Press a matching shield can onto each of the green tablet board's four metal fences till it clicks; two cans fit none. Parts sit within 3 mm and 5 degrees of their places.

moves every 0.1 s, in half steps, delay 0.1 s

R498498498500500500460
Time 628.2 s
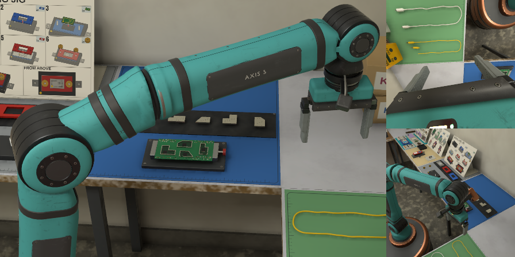C538 R564704495500600500400500492110

R496500506500500500460
R493506517500500500460
R487516541500502500468
R479528571
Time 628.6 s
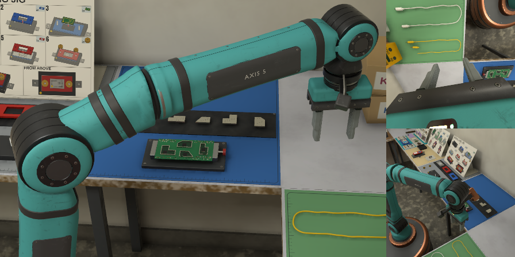C538 R564705496500600500400500492047

R473540596502504500500
R468548612502506500500
R466552618
R465552620500506500500
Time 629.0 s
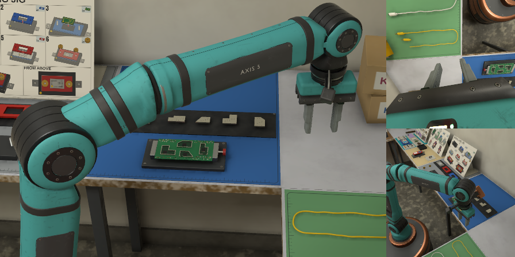C538 R560712511500600500400500495044

R464552621502506500500
R465554621502506500500
R467556621502506500500
R466556621
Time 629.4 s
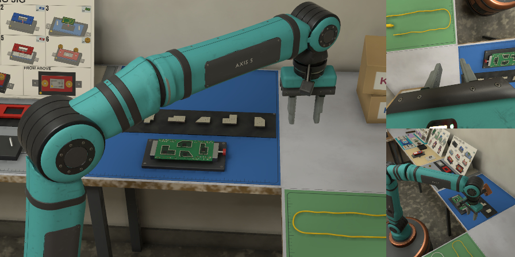C538 R555721531500600500400500498044

R465556622502506500500
R466558620502506500500
R466560620502506500500
R465560618502506500500
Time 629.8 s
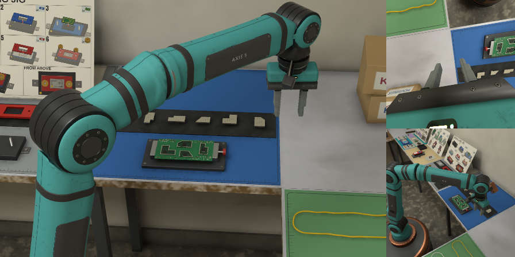C538 R549730551500600500400500501044

R467562619
R467562617502506500500
R468568615502506500500
R469570613502506500500
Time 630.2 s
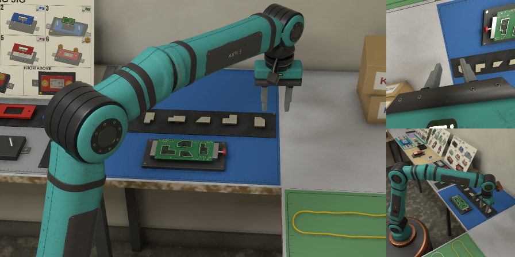C538 R544741571500600500400500504044

R470574608502506500500
R472576598
R477570576500504500500
R484558549
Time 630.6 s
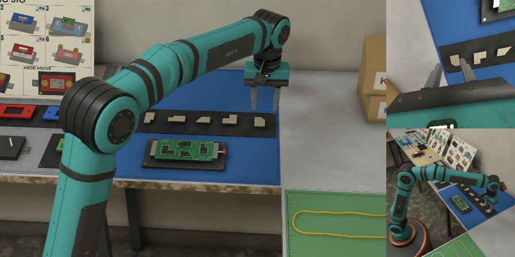C538 R540754589500600500400500508044

R492536523
R497518506502502500500
hold
R498498498
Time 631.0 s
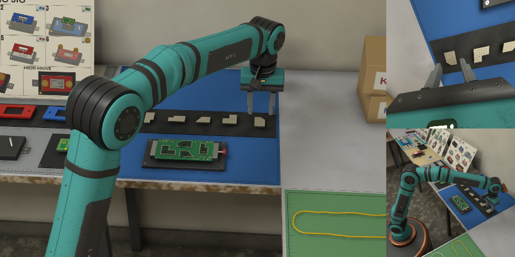C538 R539760593500600500400500509044

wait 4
R498494498
R498494496
hold
R498494496
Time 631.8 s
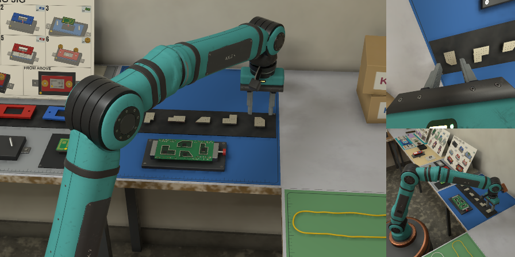C538 R538760593500600500400500509044

R498496498
hold
hold
R498506496
R497516494
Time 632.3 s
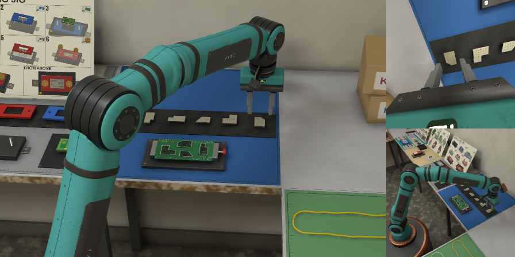C538 R538760593500600500400500509044

R497526494
R498530496
R498530496
R498524498
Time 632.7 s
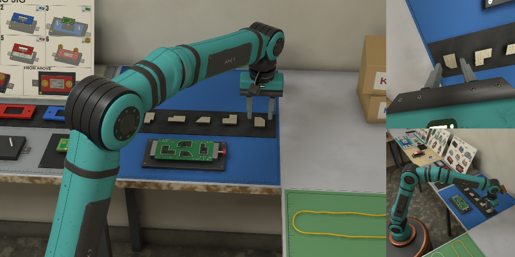C538 R538764593500600500400500509044

R498516498
R498508498
hold
hold
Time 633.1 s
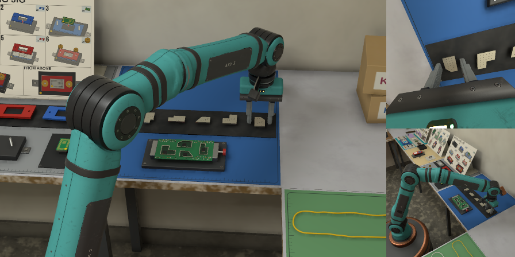C538 R538768593500600500400500509044

R500498498500500498472
hold
hold
hold
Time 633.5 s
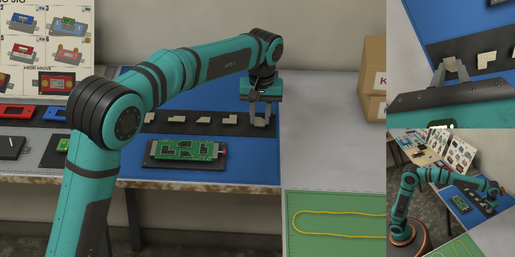C538 R538768592500600500400500509028

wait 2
R498484498
R494472497500498500500
R475454486500488500500
R451446472500474500500
R425448460500450500500
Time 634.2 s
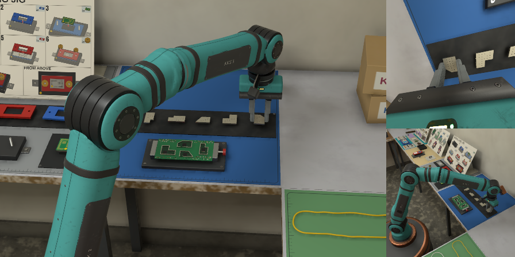C538 R537765592500600500400500508028

R408458450500428500500
R398470445500412502500
R393480441500406502500
R390486441499404502500
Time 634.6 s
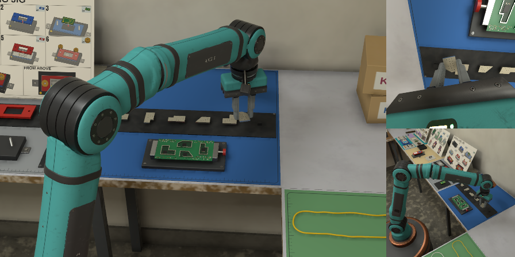C538 R524758585501600500404501474028

R389492439499404502500
R389496440499404502500
R391500441499406502500
R395506442499406501500
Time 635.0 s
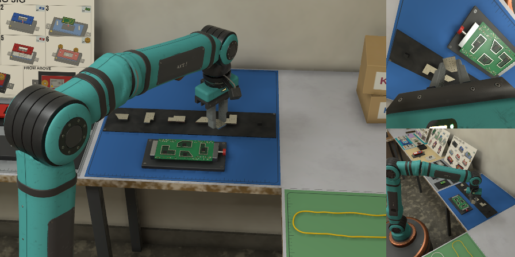C538 R507757576501600500431501427028

R403512447500408500500
R424518459500422500500
R449520472498442501500
R474514486498468500500
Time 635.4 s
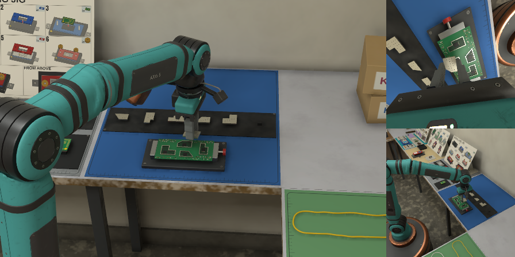C538 R491758567501600501476501403028

hold
R496500496500496500500
hold
hold
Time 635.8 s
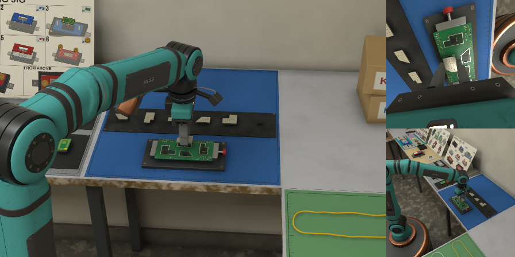C538 R488760566500600500490500400028

hold
R498504498
R498512498500498500500
R496518498
R498518498
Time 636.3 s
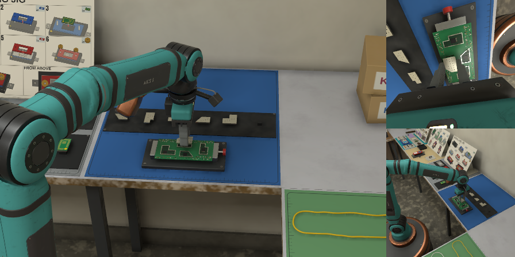C538 R488761566500600500491500400028

R498520498
R498524498
R498520498
hold
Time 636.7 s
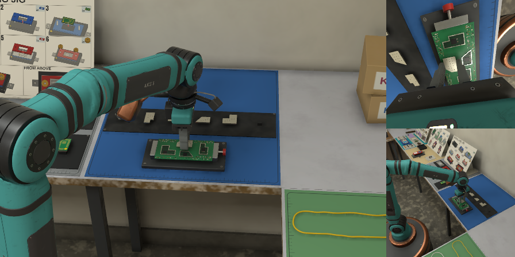C538 R488764566500600500491500400028

hold
R498514498
R498504498
R498496498
R498494496
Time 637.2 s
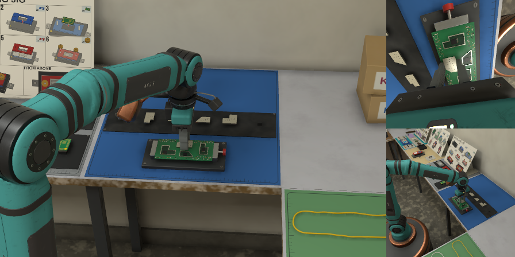C538 R488764566501600500491500400028

hold
hold
R498494498500500500510
R498496498500500500505
hold
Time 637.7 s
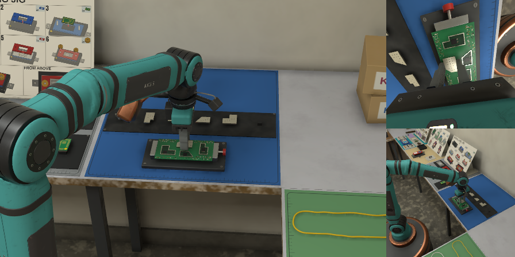C538 R488764566500600500491500400029

hold
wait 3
R498486498
R498474498500502500500
R497462508500512500500
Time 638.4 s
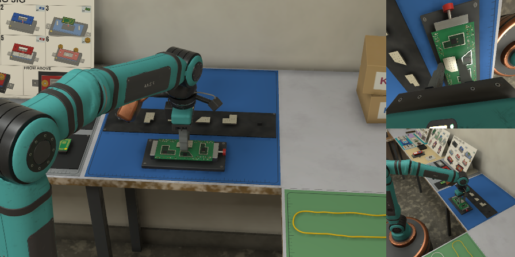C538 R488764566500600500491500400033

R494460521500526500530
R490464541500550500500
R486472557500572500500
R486478566500588500500
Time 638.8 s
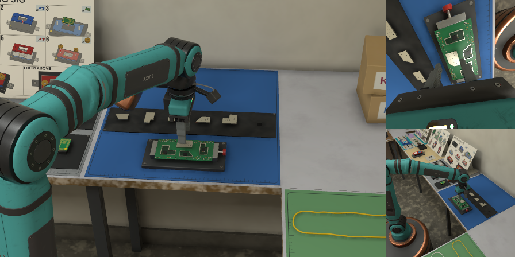C538 R487758569500600500479500402056

R484484573502596499500
R482490573503596501500
R482496574503596501500
R482502573503596500500
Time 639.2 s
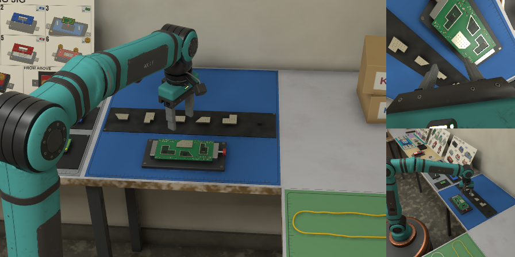C538 R485756580500600500434500425063

R484508571500596500500
R486518565500596500500
R487528556502592501500
R490530539503578499500
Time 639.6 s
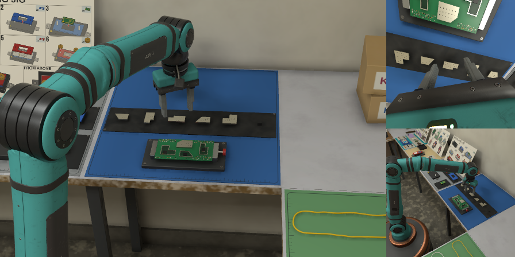C538 R482757592500600499405500470063

R494524521502558498500
R496514506502532498500
R498506500502514500500
hold
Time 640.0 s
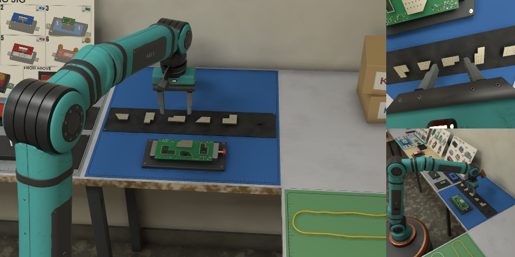C538 R481762597500600500400500508063

R498498498500500500500
hold
hold
R500506498
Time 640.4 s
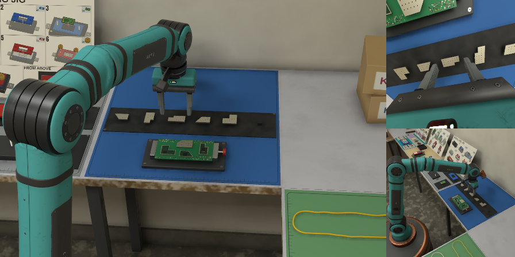C538 R481762597500600500400500509063

R500516498
R500526498
R500526498
R500520498
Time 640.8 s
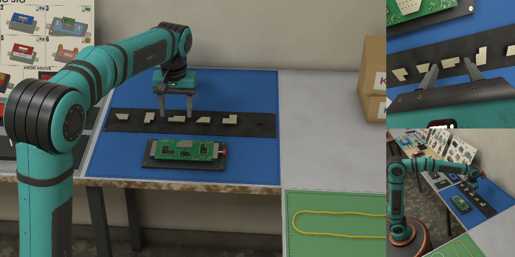C538 R481765597500600500400500509063

R500514498
R498506498
hold
hold
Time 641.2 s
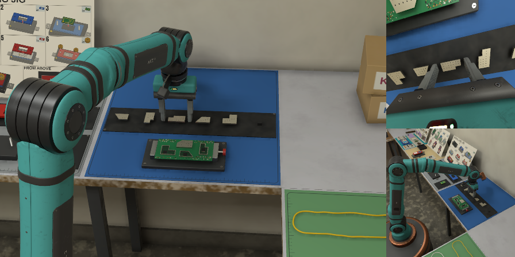C538 R482768597500600500400500509063

R498496498500500500472
hold
hold
hold
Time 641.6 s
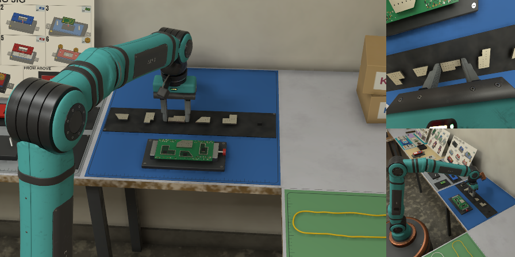C538 R481768597500600500400500509046

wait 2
R500486498
R500474496500502500500
R505458486500512500500
R510450473500526500500
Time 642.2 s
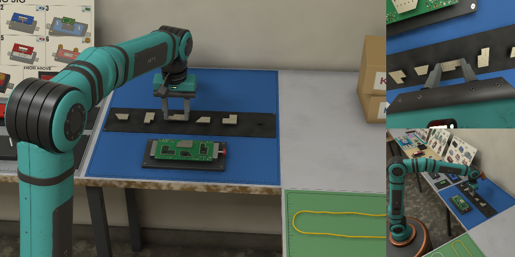C538 R482766597500600500400500510046

R521452452500552500500
R529458435500572500500
R536468423500588498500
R538476418499594498500
